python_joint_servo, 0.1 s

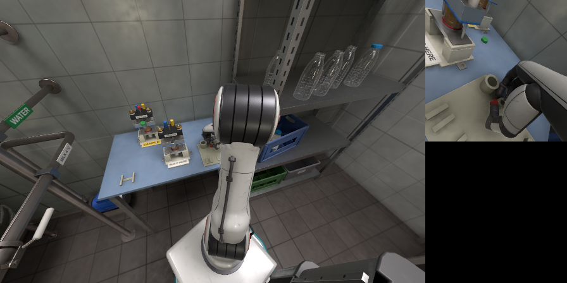R joints 48 10 122 43 41 -103, 482 -293 817, 0 0 -100, 100 5 0, 11, tips 25 44 154, 25 90 156, 9 62 104, -14 57 93, -30 56 84. Torso joints 391. Base. Camera 3 102 1461, 54 -46 -70, -65 -76 0
arm.servo_j([0.836, 0.175, 2.127, 0.755, 0.713, -1.798])
arm.gripper.move(0.011)
arm.move_thumb(0.025, 0.044, 0.154)
arm.move_index(0.025, 0.090, 0.156)
arm.move_middle(0.009, 0.062, 0.104)
arm.move_ring(-0.014, 0.057, 0.093)
arm.move_little(-0.030, 0.056, 0.084)
torso.move(0.391)
base.move(0.000, 0.000, 0.000)

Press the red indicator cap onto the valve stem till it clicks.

arm.servo_j([0.835, 0.174, 2.127, 0.758, 0.711, -1.799])
arm.gripper.move(0.001)
arm.move_thumb(0.026, 0.053, 0.151)
arm.move_index(0.027, 0.079, 0.152)
arm.move_middle(0.009, 0.062, 0.102)
arm.move_ring(-0.014, 0.058, 0.090)
arm.move_little(-0.030, 0.056, 0.082)
